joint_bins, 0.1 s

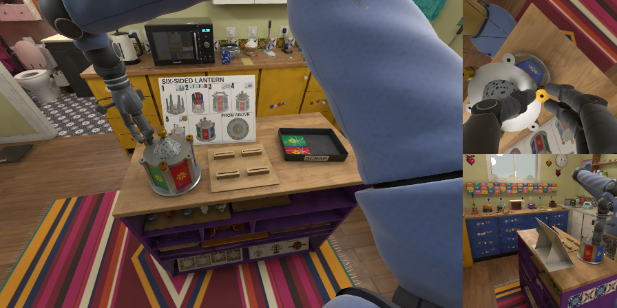R joints 121 -1 -107 92 -78 34 143, 675 183 170, -7 -10 -99, 80 59 -11, 13, tips 0 -18 176, 15 18 177, -15 18 177. Torso joints 573. Camera 138 -17 554, 72 -13 -68, -18 -98 0

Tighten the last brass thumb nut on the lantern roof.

132 127 123 128 133 132 95 34 128 125 128 128 130 128 128 130 128 129
